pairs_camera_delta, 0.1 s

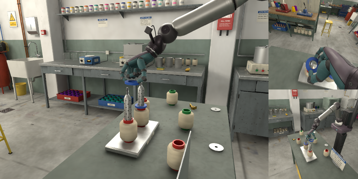R -11 -27 738, -17 97 -19, -86 -5 51, 32, tips 15 15 111, 16 78 110, 6 46 62, -10 42 56, -22 42 51. Base. Camera 456, -1 -96 -28

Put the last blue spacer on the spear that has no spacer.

position x=-19 y=+5 z=-3 rotation rx=+0.0 ry=+0.4 rz=+0.4 grip=-15 thumb thumb_x=+1 thumb_y=+10 thumb_z=-2 index index_x=+1 index_y=-8 index_z=-2 middle middle_x=+0 middle_y=+0 middle_z=+0 ring ring_x=+0 ring_y=-1 ring_z=+1 little little_x=+0 little_y=+0 little_z=+0
